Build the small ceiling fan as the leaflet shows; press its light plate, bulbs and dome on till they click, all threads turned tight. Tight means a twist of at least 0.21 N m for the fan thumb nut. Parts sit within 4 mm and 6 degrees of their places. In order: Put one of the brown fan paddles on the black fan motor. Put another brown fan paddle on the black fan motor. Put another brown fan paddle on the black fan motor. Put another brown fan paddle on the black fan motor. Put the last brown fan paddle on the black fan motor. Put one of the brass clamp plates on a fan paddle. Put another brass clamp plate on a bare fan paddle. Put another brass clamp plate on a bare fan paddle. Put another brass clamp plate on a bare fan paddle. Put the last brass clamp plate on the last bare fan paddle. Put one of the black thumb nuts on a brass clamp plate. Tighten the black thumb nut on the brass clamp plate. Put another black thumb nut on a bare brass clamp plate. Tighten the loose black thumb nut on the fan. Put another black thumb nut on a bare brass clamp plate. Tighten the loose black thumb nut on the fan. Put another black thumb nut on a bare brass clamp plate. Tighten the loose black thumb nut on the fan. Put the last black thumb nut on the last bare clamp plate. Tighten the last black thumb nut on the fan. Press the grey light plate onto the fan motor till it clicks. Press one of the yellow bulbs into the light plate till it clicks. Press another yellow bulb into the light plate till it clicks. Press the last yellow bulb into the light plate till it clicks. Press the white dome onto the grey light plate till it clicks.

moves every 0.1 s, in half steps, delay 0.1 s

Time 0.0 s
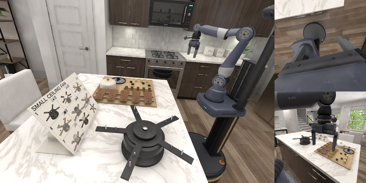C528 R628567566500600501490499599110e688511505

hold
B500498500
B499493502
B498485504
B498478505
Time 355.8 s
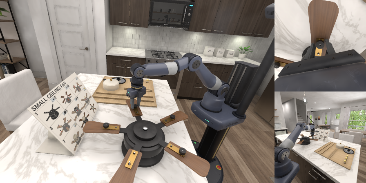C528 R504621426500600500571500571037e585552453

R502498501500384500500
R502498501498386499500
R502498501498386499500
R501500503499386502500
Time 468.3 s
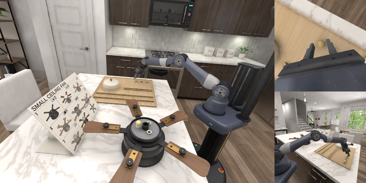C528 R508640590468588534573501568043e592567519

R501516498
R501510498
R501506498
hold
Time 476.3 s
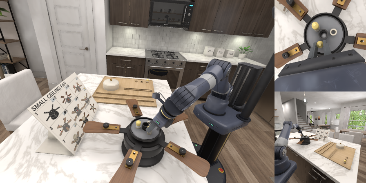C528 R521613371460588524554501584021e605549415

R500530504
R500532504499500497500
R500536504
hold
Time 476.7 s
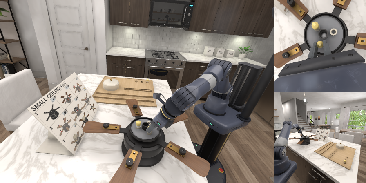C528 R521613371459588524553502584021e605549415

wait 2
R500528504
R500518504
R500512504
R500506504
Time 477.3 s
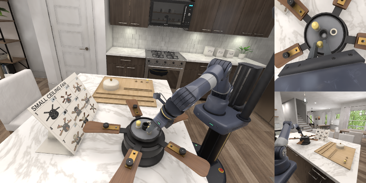C528 R521613371459588524553502584021e605549415

R500502504
R500500504
R500498504
R502496505
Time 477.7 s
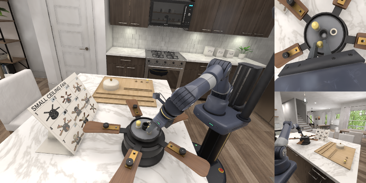C528 R521613371460588524553502584021e605549416

hold
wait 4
R500496504500500500513
hold
hold
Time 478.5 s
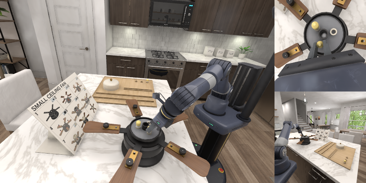C528 R521613371460589523554502584022e605549416

hold
R504484502
R504458502
R502446522498504499508
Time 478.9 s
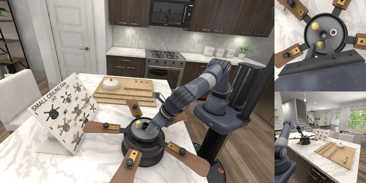C528 R521612372460589524554502584034e605549416

R504454555494512499500
R505474590488518500500
R509494617486524501500
R508512630485528499500
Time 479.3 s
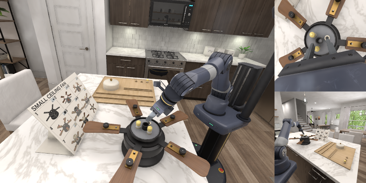C528 R521603382462590523560505580042e608540424

R509520633485528499500
R509522633485528499500
R508520630487530499500
R509520628488530498500
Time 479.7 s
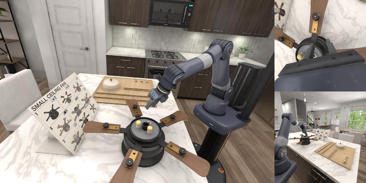C528 R524606410466592519575514565042e613527440

R509522628488528498500
R509522628488528498500
R507522627488530498500
R507520627488530498500
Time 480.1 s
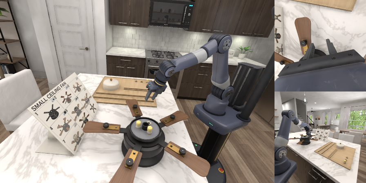C528 R526611438471594517587518545042e617522453

R509522628488530498500
R510522627489530496500
R507520627490528497500
R507520627490530497500
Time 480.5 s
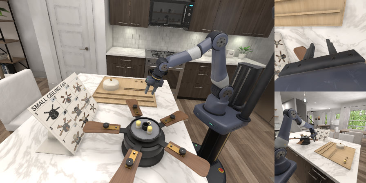C528 R528616466477596513595520522042e617521464

R507522627490530497500
R507522627490530497500
R506522626491530495500
R507520627491530495500
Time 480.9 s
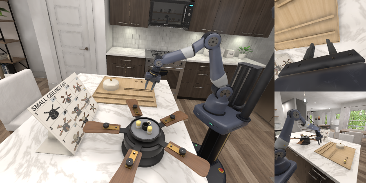C528 R530621494482598510598519499042e614523475

R507522629493530496500
R507522629493530496500
R507522627493530496500
R507520627494530494500
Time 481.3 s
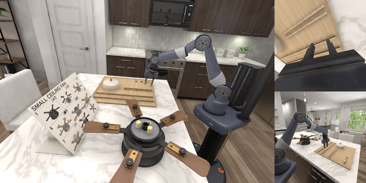C528 R532626522487599507596514475042e609528488

R506520626494532494500
R506520626494532494500
R508520626494530494500
R508520626496530495500
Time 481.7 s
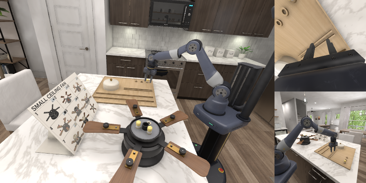C528 R534631550492600503588508453042e603539504

R506520622497528494500
R504518612497526494500
R504516596497524496500
R503510573499518497500
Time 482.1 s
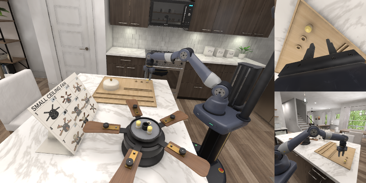C528 R536636576498600500576502435042e599558521

R503506552499512497500
R502502529501506498500
R500500512
hold
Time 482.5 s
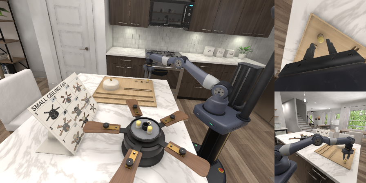C528 R537638589500600499569499428042e597574529

hold
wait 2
R502498496
R501498494
hold
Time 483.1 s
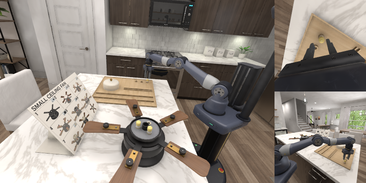C528 R537638589500600500569500428042e597575529

R502498496
hold
hold
hold
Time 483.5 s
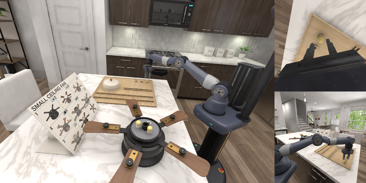C528 R537638588500600500569500428042e597573528

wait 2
R505504498500502500500
R508508498
R508510498
R505512498
R503518499
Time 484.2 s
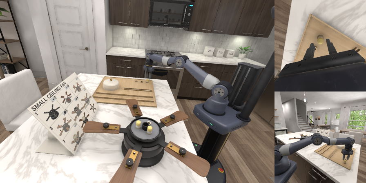C528 R538640588500600500568500427042e597572528

R501524498
R501522498
R502516496
R501510498
